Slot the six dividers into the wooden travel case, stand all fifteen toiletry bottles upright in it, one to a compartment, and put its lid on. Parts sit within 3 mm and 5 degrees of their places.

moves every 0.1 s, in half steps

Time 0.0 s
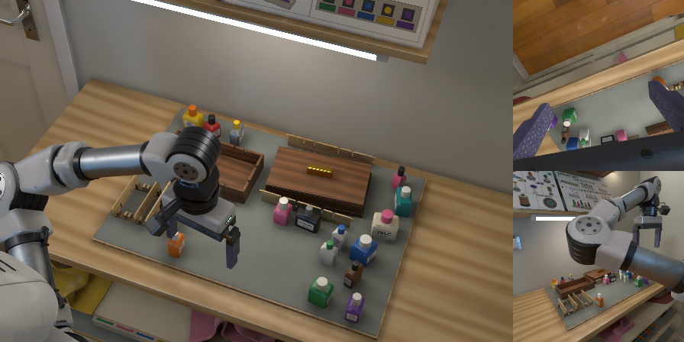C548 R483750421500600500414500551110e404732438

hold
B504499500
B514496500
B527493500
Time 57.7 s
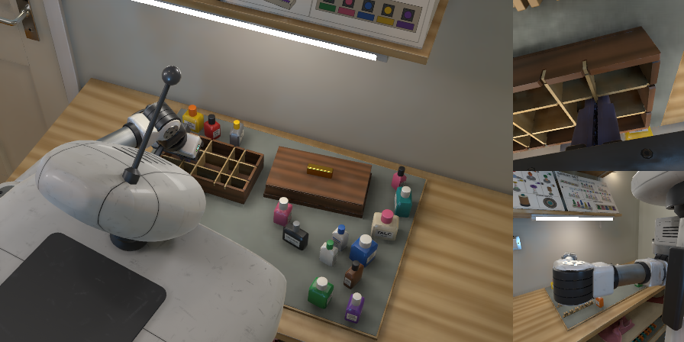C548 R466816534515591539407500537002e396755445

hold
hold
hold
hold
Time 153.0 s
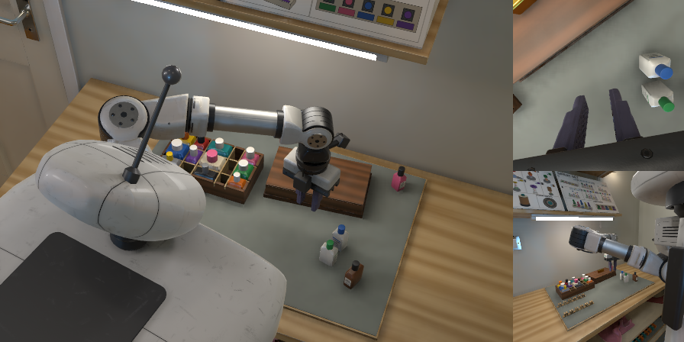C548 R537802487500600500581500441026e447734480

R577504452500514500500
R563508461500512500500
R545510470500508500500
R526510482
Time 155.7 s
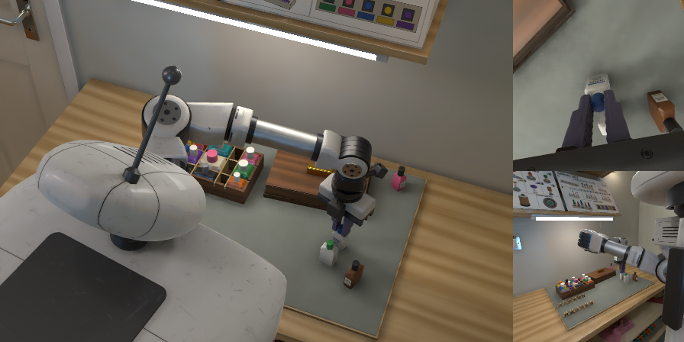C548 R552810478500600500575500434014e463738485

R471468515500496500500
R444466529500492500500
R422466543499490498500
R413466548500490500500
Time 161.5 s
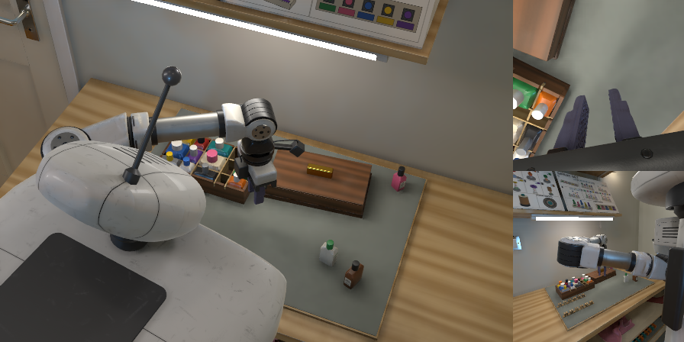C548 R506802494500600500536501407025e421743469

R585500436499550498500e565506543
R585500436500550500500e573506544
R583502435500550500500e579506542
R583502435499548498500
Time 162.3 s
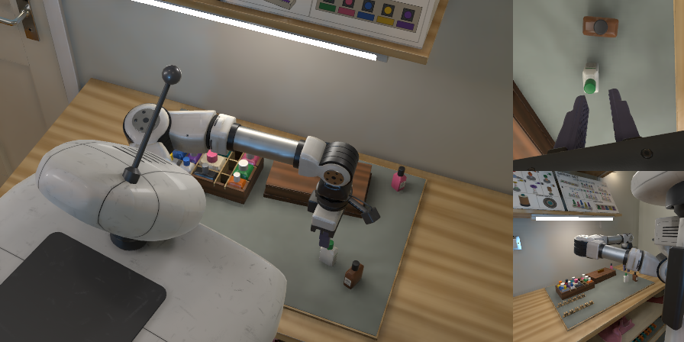C548 R545802464500600500457500410025e458744486

R568504447499538498500
R554508458500532500500
R535510473500520500500
R519512485499510498500
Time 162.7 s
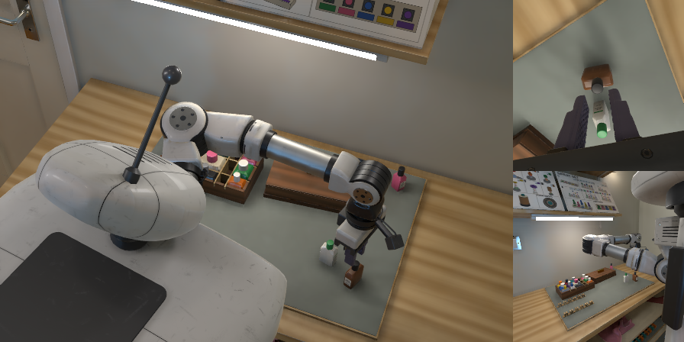C548 R557804455499600500437500422025e473745487

R508508494499504498500
R502502499500502500500
hold
hold
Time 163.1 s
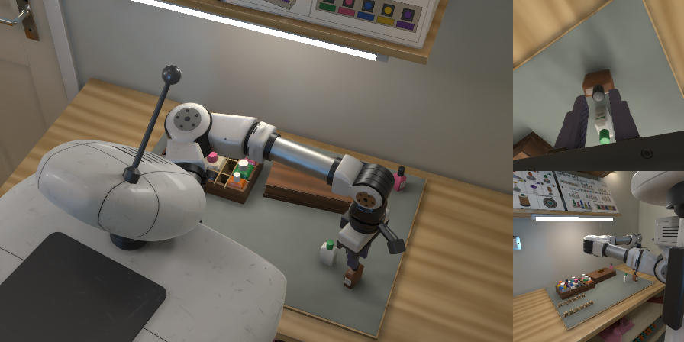C548 R558805454500600500435500424025e474746488

R500510503
R500518503
R498524501
R499526498
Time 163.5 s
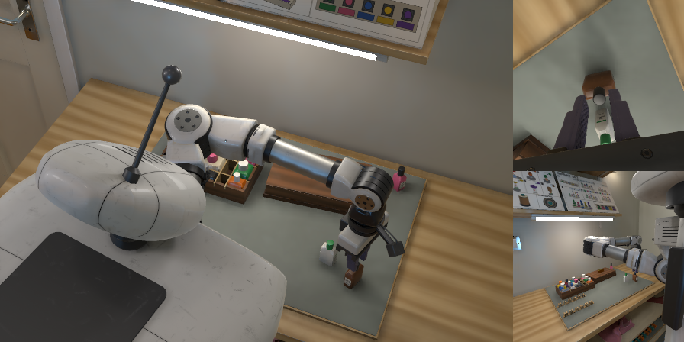C548 R558808454500600500435500424025e474747488

R500522500
R500514500
hold
hold
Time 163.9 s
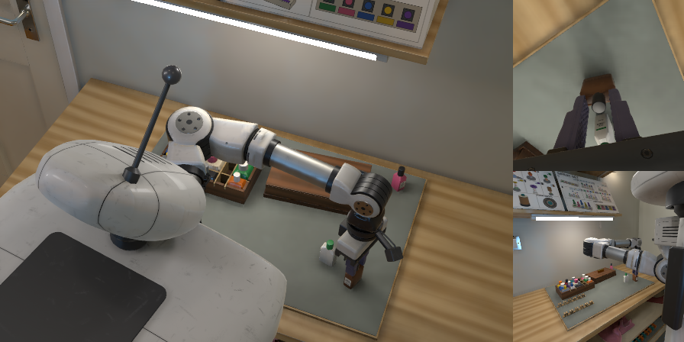C548 R558811454500600500435500424025e474749488

hold
R500500500500500500475
hold
hold
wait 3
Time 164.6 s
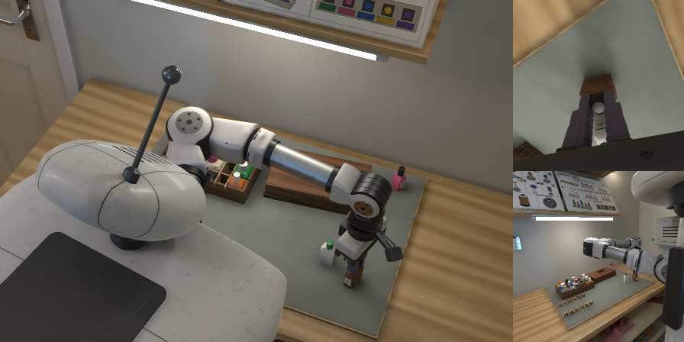C548 R558811454500600500435500424014e474749488

R498492501
R497476502
R489452511500498500500
R477428523500496500500
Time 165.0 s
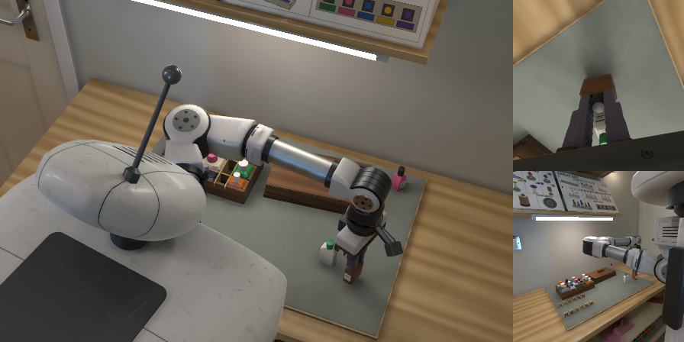C548 R557806455500600500436500423014e472746488

R469420532500496500500
R464428538500496500500
R456448547498494501500
R443472563500492503500
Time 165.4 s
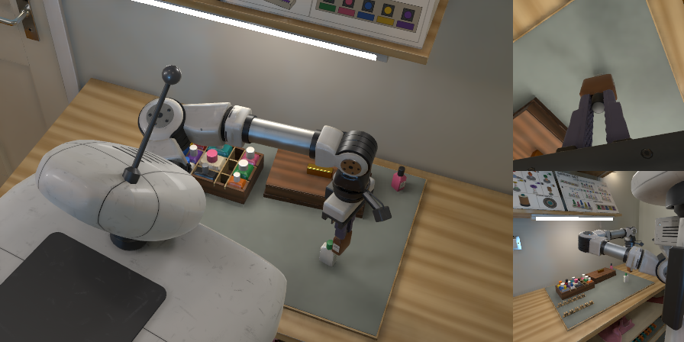C548 R549791464500600499439500421014e461740485

R433488573501490502500e420514489
R428494577500490500500
R428496580500490500500
R428496580500490500500
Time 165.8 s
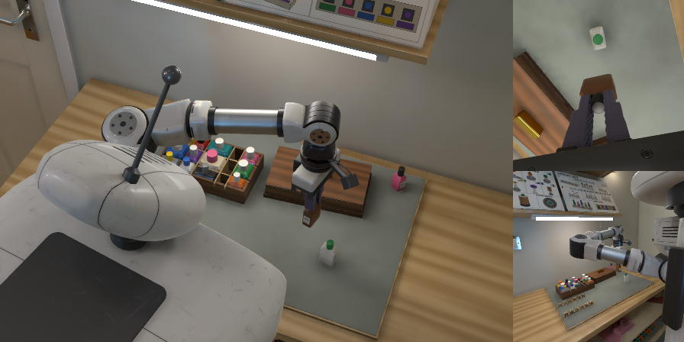C548 R536789478500600499444499417014e444744482

R426496578501490502500
R426496578501488502500
R426496578500490500500e446478466
R428496580500490500500e450472465
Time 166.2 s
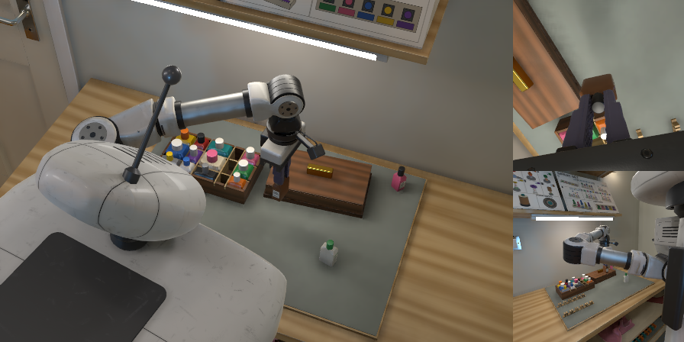C548 R518788497500600499451499413014e431743476

R426494578503490500500
R426494578501490502500
R428496577500490500500
R433496573500490500500
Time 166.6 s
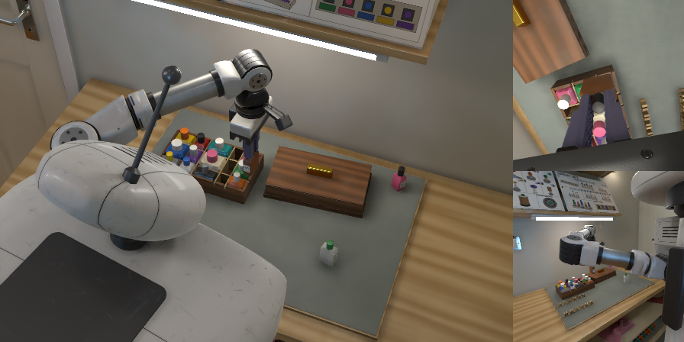C548 R502787514501600499458500409014e423743471

R443502563501492502500
R456510547501494502500
R471516531
R487518515500498500500
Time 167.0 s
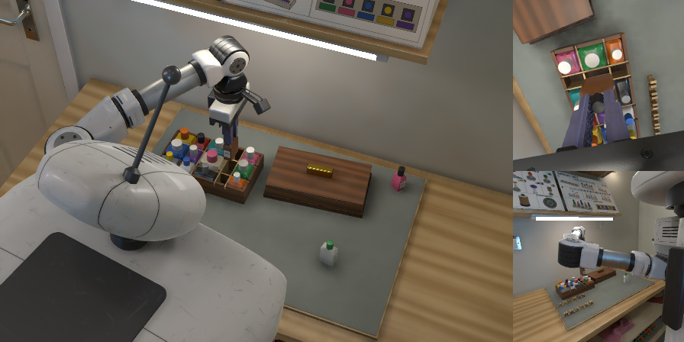C548 R492789525500600499462500407014e421745470

R498516504
R501514502
R500508500
R502504499
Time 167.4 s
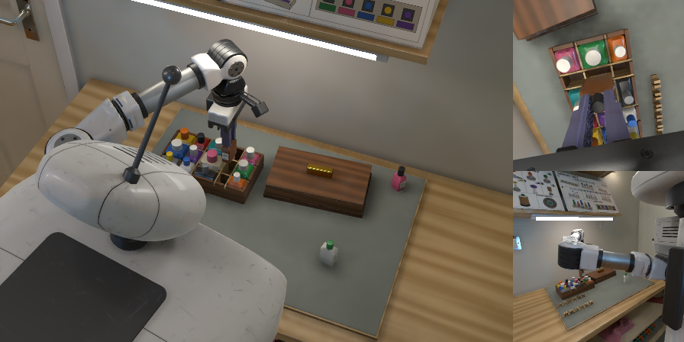C548 R491792525500600499463499407014e421746470

hold
hold
hold
R500512500
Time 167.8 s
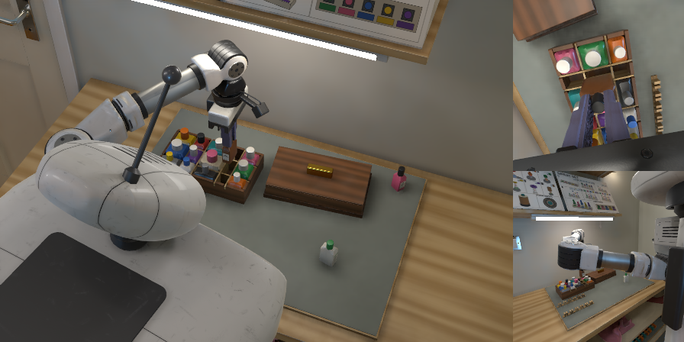C548 R491792525500600499463500407014e421746470

R499528498502498499500
R499536498
R498536501500500500500
R500538500
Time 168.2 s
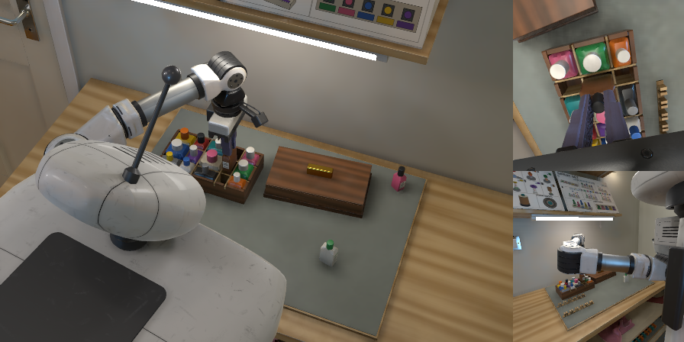C548 R491799525501600500464500407014e420750470

R500540500
R498540501
R500538500
R500530500
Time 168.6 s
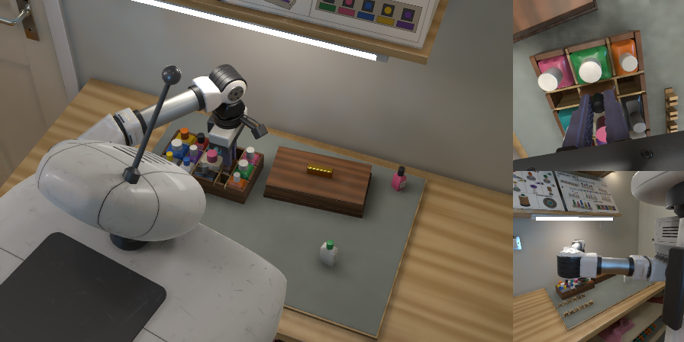C548 R491808525501600500463500407014e419754470

R500518500
hold
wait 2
R500500500500500500515
R500500500500500500511
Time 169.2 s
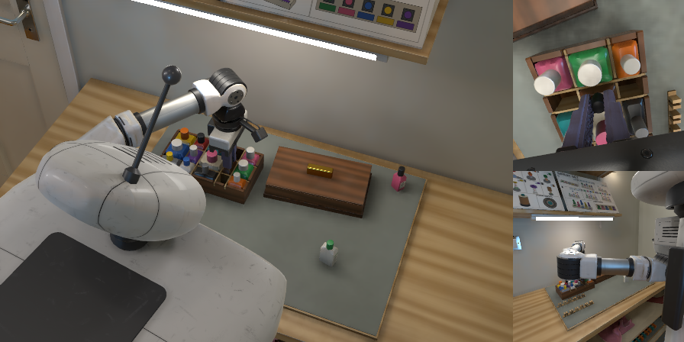C548 R491810525501600500463500407014e419755470

hold
hold
hold
hold
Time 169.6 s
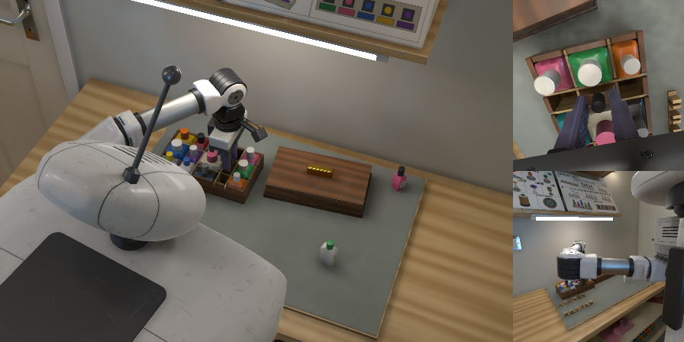C548 R491810525501600500463500407025e419755470

R500492500
R500478500
R506466495500498500500
R515462486500496500500
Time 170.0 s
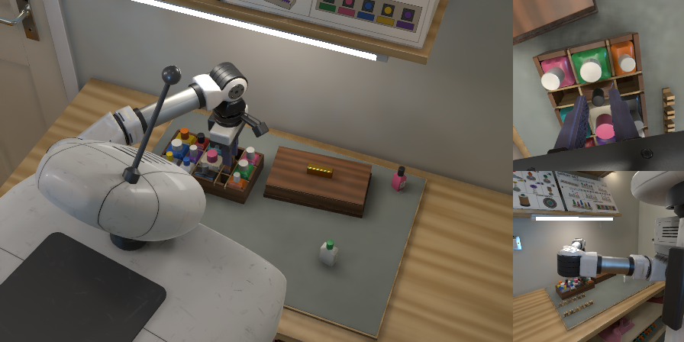C548 R492805524501600500464500407025e419753470

R528470468500492500500
R549486446500486500500
R564496432500482500500
R570500424500480500500
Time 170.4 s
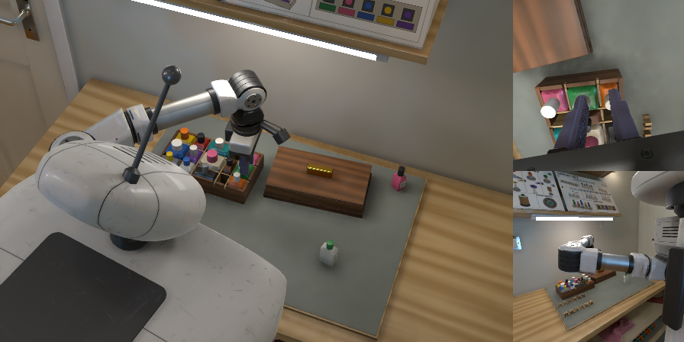C548 R503802512500600500475500403025e422749471

R572500423500478500500
R572500423500478500500
R572502423497480500500
R572502420497480500500e548494526
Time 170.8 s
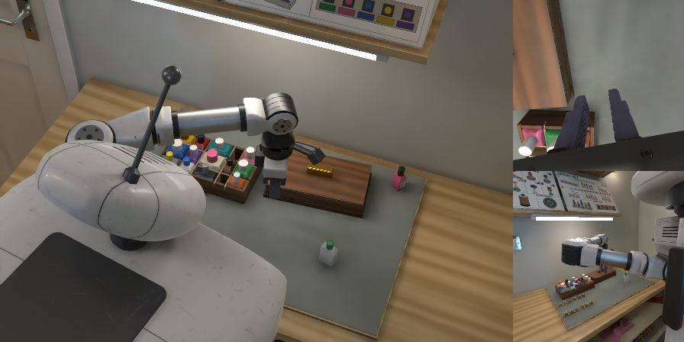C548 R519802496500600500491500400025e429746476

R574502422500478500500
R572502423500478500500
R570500424499480498500
R570500424499480498500
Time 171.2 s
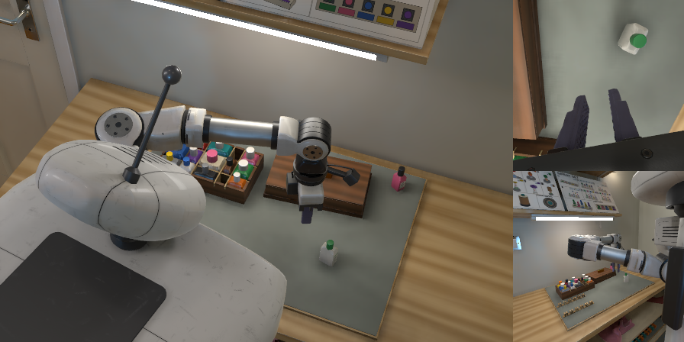C548 R535802479500600500507500400025e442743481

R563504431499482498500
R552508444500484500500
R538510460500488500500
R521510476
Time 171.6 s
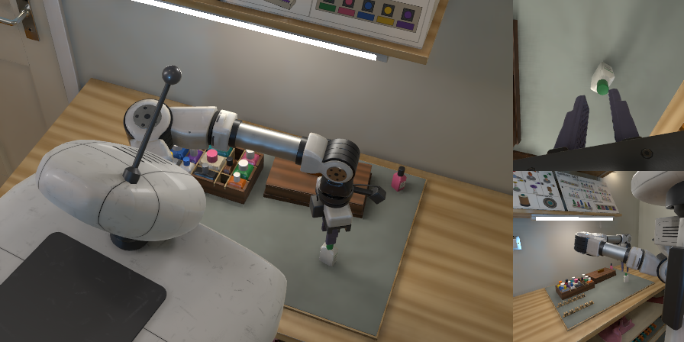C548 R544804469500600500517500401025e456740484

R511508489499498498500
R505504496
hold
hold
hold
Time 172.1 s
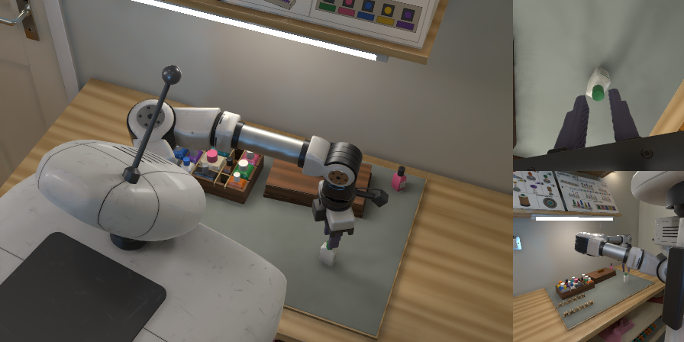C548 R546805467500600499518499402025e457741485

R500516500500498500500
R498528501500496500500
R500528500
R500522500
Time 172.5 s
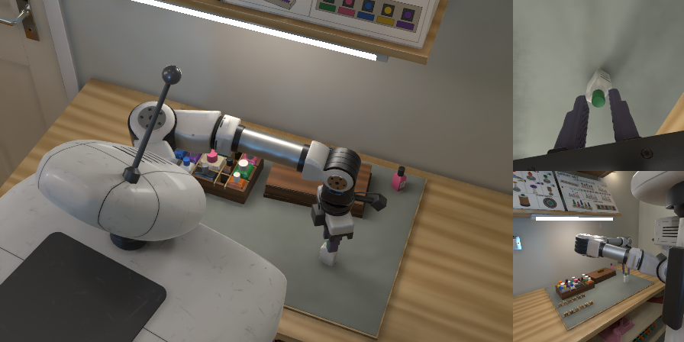C548 R546809467500600499519499402025e457743485

R500512500
hold
hold
R500500500500500500475
hold
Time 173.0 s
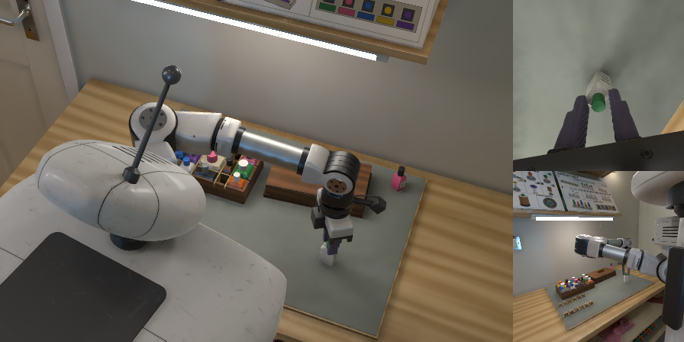C548 R546811467500600499519499402025e457744486

hold
hold
hold
hold
R498498501
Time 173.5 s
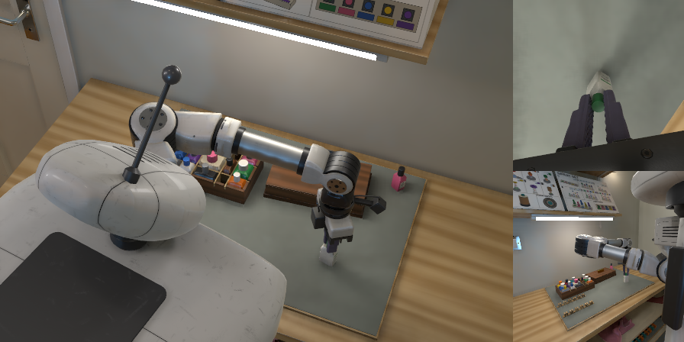C548 R546811467500600499519499402014e457744486

R495486507500504500500
R488474514500508500500
R473468537500520500500
R457468562501534502500
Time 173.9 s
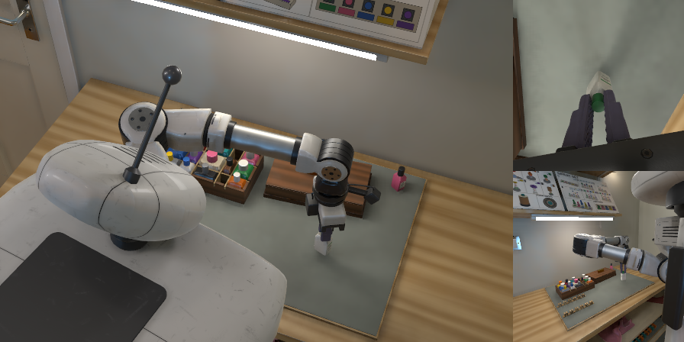C548 R541805473500600499508499400014e453742484

R445470576500544500500
R439470581500546500500
R437468585501548502500
R437470585501548502500
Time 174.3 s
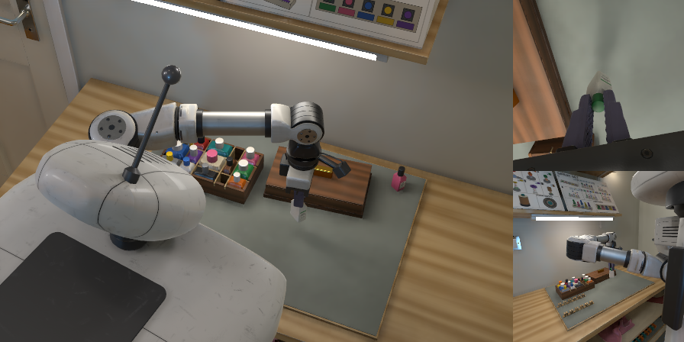C548 R530799488500600499478500403014e440744480

R439470584500548500500
R439470584500548500500
R439470584501548502500
R439470584501548502500
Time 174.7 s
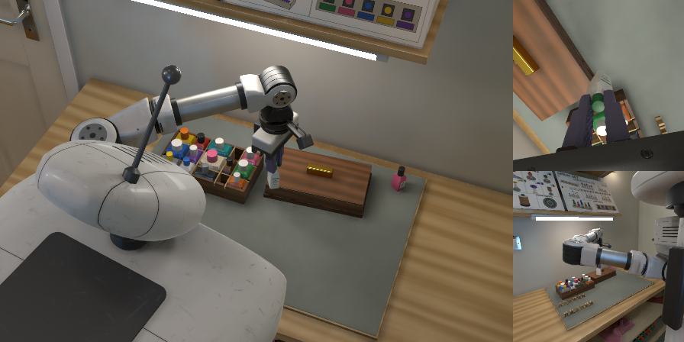C548 R515792509500600500441500419014e432746477

R439472584500550500500
R439474584500550500500e489482489
R440480582501546502500e493482491
R445486576503544500500e499494498
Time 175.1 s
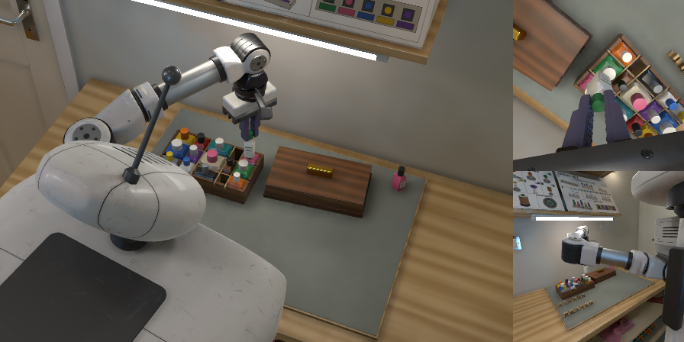C548 R501787527500600499416500445014e429744475

R456502560500536500500
R467512546500526500500
R484518525501514502500
R495518509
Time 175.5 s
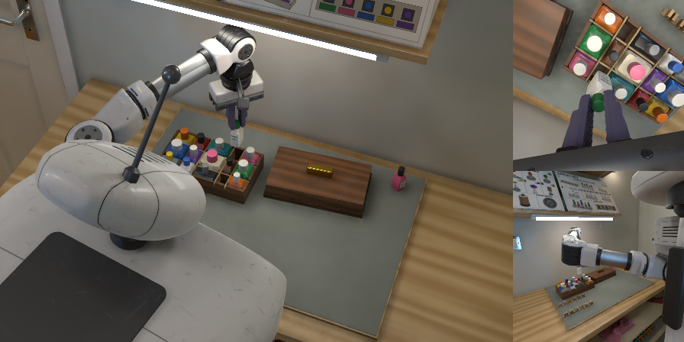C548 R495790535500600499409500459014e429746475

R498516501
R500512500
hold
hold
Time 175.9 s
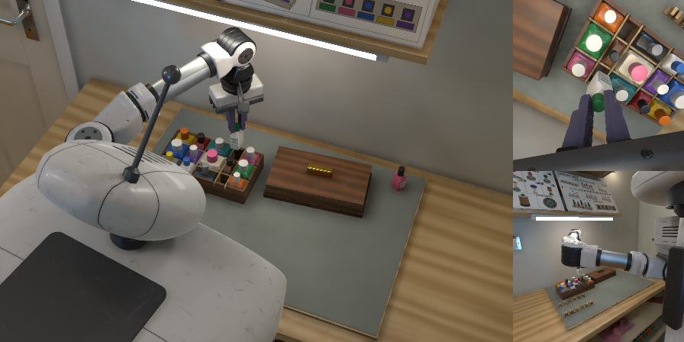C548 R495792535500600500409500459014e429747476

hold
R499514498500502500500
R497528500
R498536501
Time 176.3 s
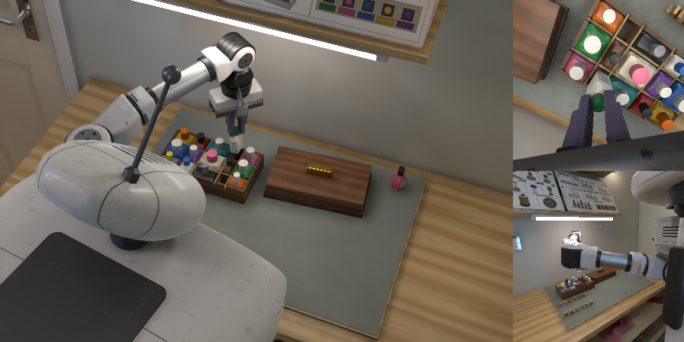C548 R495795535500600500408500460014e428749476

R501538502
R500540500
R500540500
R500540500
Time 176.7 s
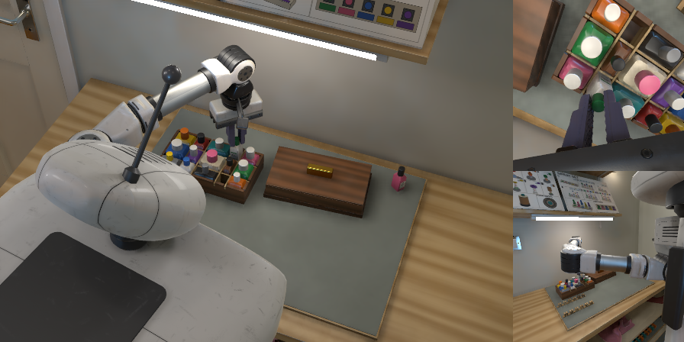C548 R495804535500600500408500460014e428753476

R500538500
R500528500
R500518500
R500508500
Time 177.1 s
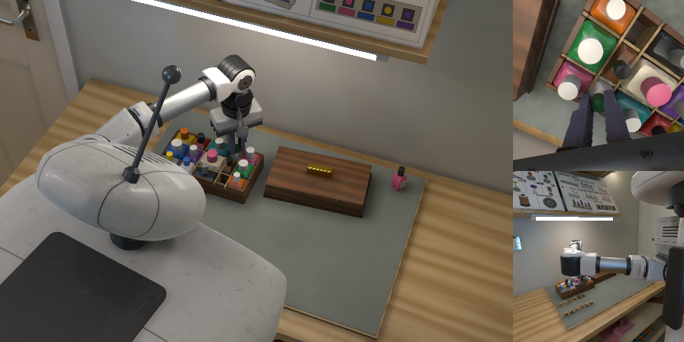C548 R495809535500600500408500460014e427756476

hold
hold
R500502500500500500514
R500502500500500500511
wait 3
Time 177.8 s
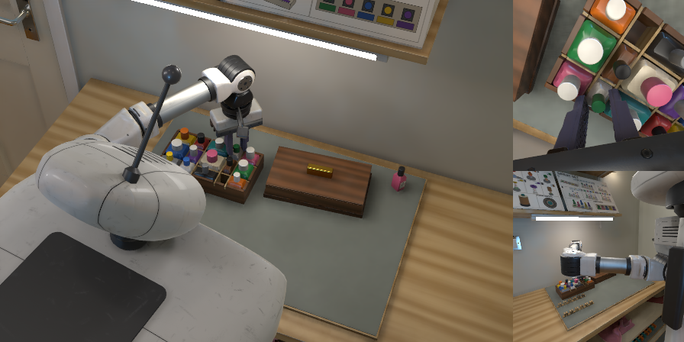C548 R495810535500600500408500460025e427756476

hold
R500490500
R500476500
R509466498500502500500
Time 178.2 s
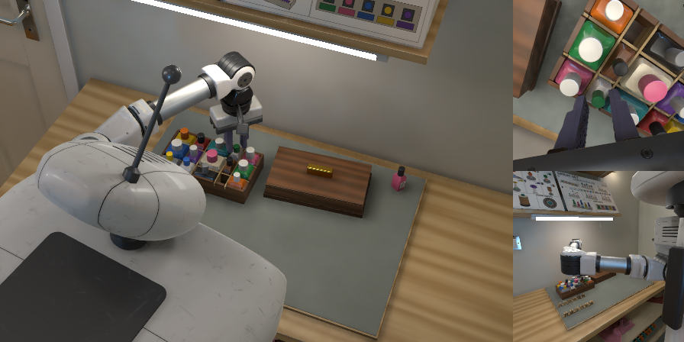C548 R495806535500600500408500460025e427755476

R526464495500504500500
R552474492500508500500
R581488487500514500500
R600498482500518500500
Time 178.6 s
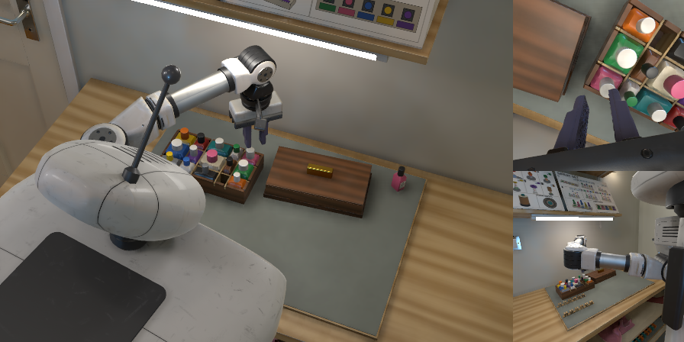C548 R506802534500600500406500466025e434752479

R608500482500520500500
R608500482500520500500
R608500482500520500500
R608500482502520499500
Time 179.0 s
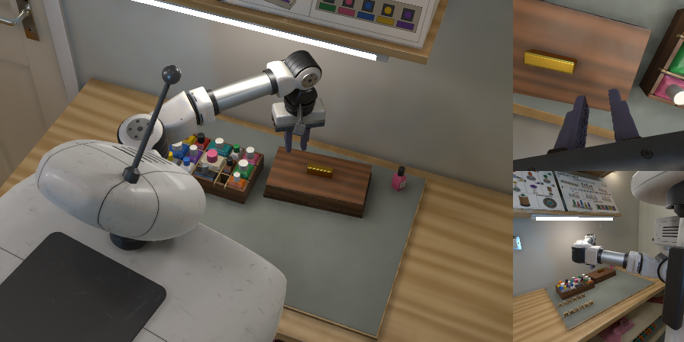C548 R529802530500600499402499481025e451751486

R609500483502520499500
R608502482500520500500
R609502480500520500500
R609500480502520499500
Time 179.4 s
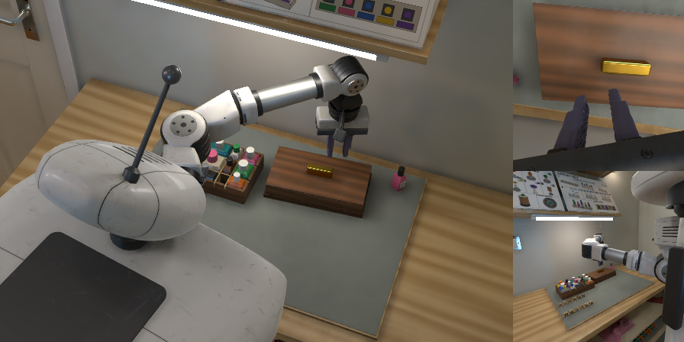C548 R553802526499600499400499496025e472751489

R608500482502520499500
R608500482500520500500
R608502482500520500500
R596504483500518497500
